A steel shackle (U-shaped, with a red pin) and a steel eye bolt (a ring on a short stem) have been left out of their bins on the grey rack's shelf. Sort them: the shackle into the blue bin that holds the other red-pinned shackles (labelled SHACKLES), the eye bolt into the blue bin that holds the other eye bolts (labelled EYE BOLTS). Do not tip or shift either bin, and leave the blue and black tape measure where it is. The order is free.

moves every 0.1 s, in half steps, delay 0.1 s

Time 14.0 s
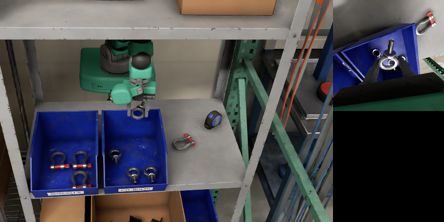C541 R496745517499599488600502503051e485678586

R489506473
R496500488497498501500
hold
hold
hold
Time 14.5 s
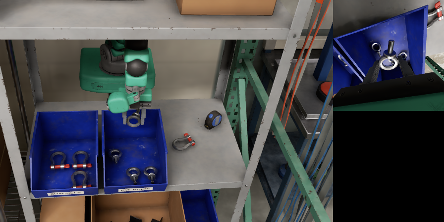C541 R493747511499599487600502507051e487684580

R501522496503500499500
R502550487506500502500
R503572478508500503500e519558464
R503584478508500503500e520566463
R504588479505500503500e519564464
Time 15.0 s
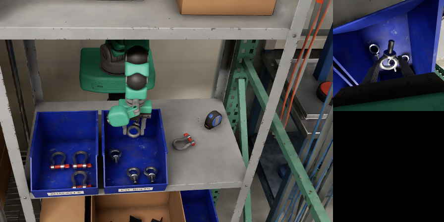C541 R494759508498600492600503507051e489692575

R504586479503500502500
R504582483504500501500
R502570487504500501500
R502552494
R504536498
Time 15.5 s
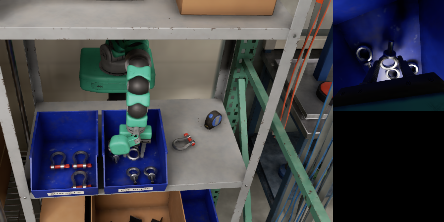C541 R495781503496600497600504507051e492708566

R500516500
R500506500500500500511
R501498503
hold
hold
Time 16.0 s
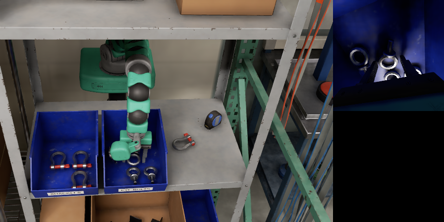C541 R495786503496600497600504507062e493711565

hold
hold
hold
hold
hold
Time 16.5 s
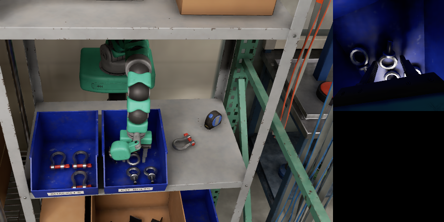C541 R495786503496600497600504507062e493711565

hold
hold
R501468506500490500500
R502434508501478498500
R502410516498470499500
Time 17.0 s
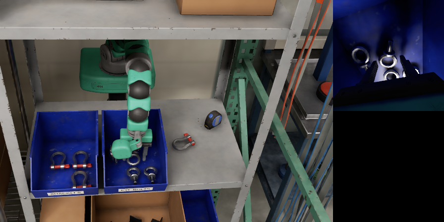C541 R495781503496600497599504513062e492710565

R502404518498464499500
R505404525498462499500
R505410525496462499530
R510420528494462501500
R514432530496464502500
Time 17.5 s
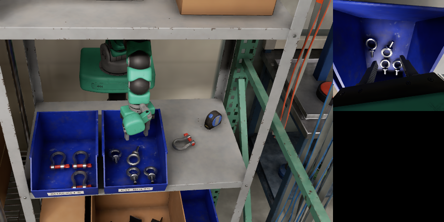C541 R497757509498600492589505545073e489693572

R517442528498464503500
R521450526498462503500
R526458522499462502500
R529464521501464503500
R531474518501464503500
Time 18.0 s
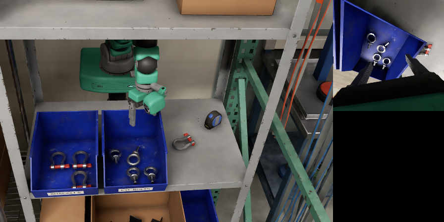C541 R502744515499599490568508573092e490682581

R536480519502462504500
R537486517502464504500
R540490516502464504500
R540494516503462502500
R542500516503462502500
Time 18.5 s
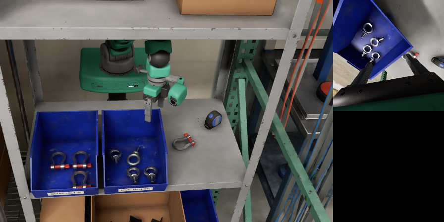C541 R512740520499600491539509592092e495680583

R543508514502462501500
R544510517503464499500
R543514519503464499500
R545520515501464498500
R544526517501462498500
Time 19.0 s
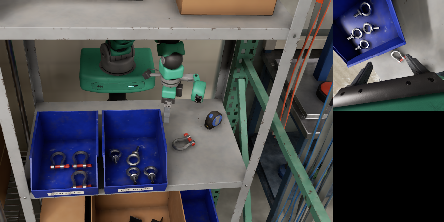C541 R524744523501600493504507600092e501681584

R543534519501462498500
R544544517500462500500
R540548516500464500500
R541556515503464499500
R536566511503462502500
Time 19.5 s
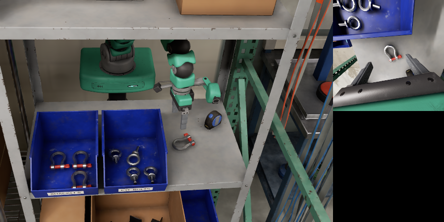C541 R535756528503600495469506595092e507683586

R532572509503464502500
R527572506503468502500
R519562503504474505500
R513548502504480505500
R506526502
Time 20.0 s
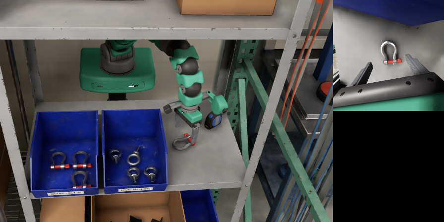C541 R543774529500600499442501582092e514693582

R500508500500498500500
R499498502
hold
hold
hold
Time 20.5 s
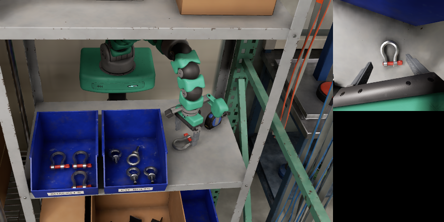C541 R543777529500600500440500580092e515696581

R504518508500498500500
R508540513
R508544513
R504534505
R501520503
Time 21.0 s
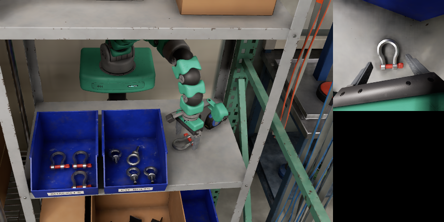C541 R545785531500600500439500580092e517698581

R502508501
hold
R499498502500500500460
R499498502500500500460
R499498502500500500460
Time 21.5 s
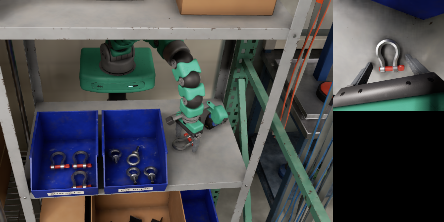C541 R545787531500600500440500580092e517699581

R502496501500500500460
R500496500500500500460
R499496502500500500490
R499496502500500500490
R499496502500500500490
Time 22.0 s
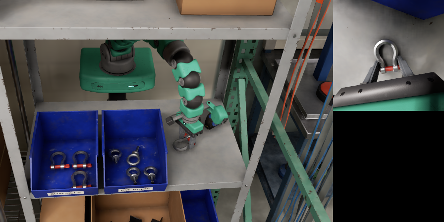C541 R545787531500600500440500580049e517700581

R500496500500500500490
hold
hold
R501496503
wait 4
R499496502
hold
hold
R498464496496504502500
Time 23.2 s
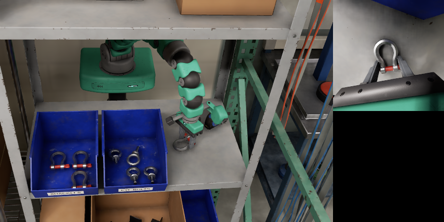C541 R545787531500600500440500580049e517700581

R495432489491508503500
R492406483488512504500
R492396480488514507500
R488392478488516507500
R480392480487516506500
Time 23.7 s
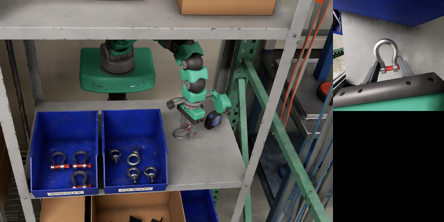C541 R543767527496600492447505585049e517692584

R464398479488518504500
R450406477489520502500
R429428477491522499500
R412446473492524497500
R398462474492526497500
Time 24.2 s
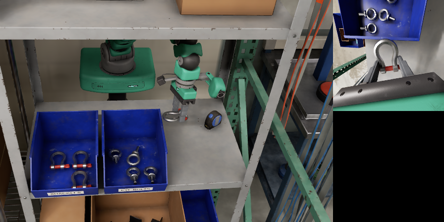C541 R530744520492598483464513592049e511684586

R398472474492526497500
R397476475491526496500
R398484474493526496500
R396490472493526496500
R395490470492526495500
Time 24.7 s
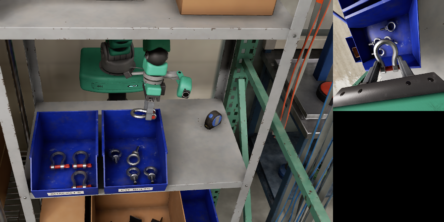C541 R502738512491597479488520597049e494677585

R394490471492528495500
R393494470491528496500
R394498471491528496500
R396500472491528496500
R394504469489530495500e447518487
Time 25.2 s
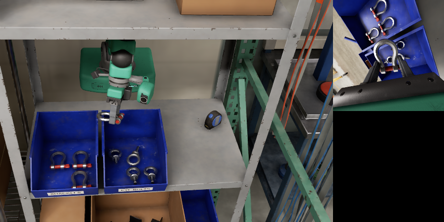C541 R474738504490596474515527595049e477677582

R397508468489530495500
R400512470488530497500
R397516471488530497500
R404518471488528497500
R409518471488526497500
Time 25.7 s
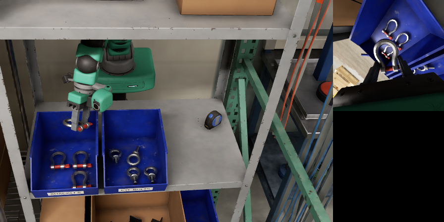C541 R446742495487594468542535584049e463683577

R427514476489522498500
R448510485491516499500
R471506493494510501500
R491500499
R502496501
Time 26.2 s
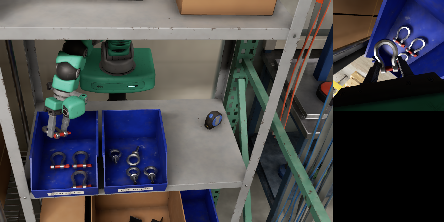C541 R431746490483591463555540573049e454689574

hold
hold
hold
R503516485497504501500
R504540464496508499500e515544469
R503562447494508501500e520566455
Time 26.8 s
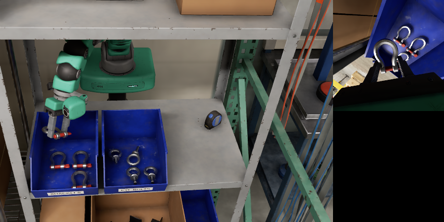C541 R431747489482591463556540573049e455690573

R501570443493506503500e518574454
R494576448
R490578453496500502500
R489580466
R491570477498500499500
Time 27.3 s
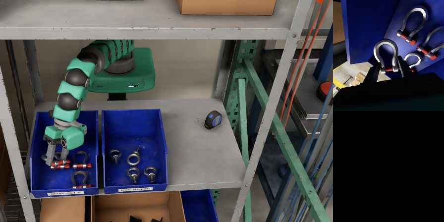C541 R431767475479590461558543569049e458710560

R493556488499500497500
R494536494
R497516501
R499506502500500500511
hold
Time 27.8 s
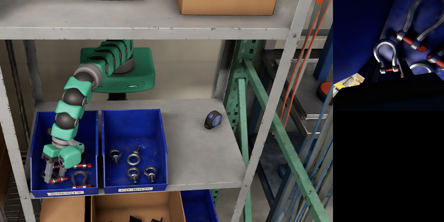C541 R429781471480590460559543569049e456720556

R501498503
hold
hold
hold
R502466508498498499500
R503434517497498501500
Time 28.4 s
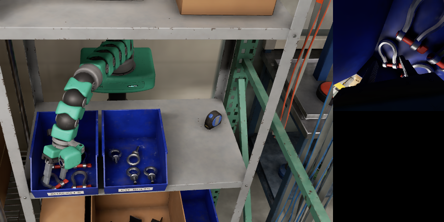C541 R429782471480590461559543569060e456720556

R504408531497498501500e503434535
R503404543e501426542
R500406558e498418554
R498414568502500501540e495418562
R501426575503500499540e489422567
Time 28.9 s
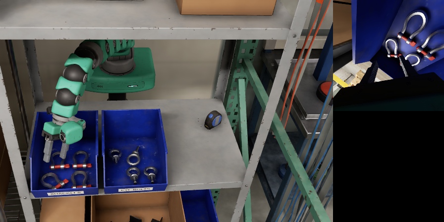C541 R430760480481589458557545569060e456702566

R501438579504502498540
R500446584506502499533
R497444584
R501450575503502499500
R500458562
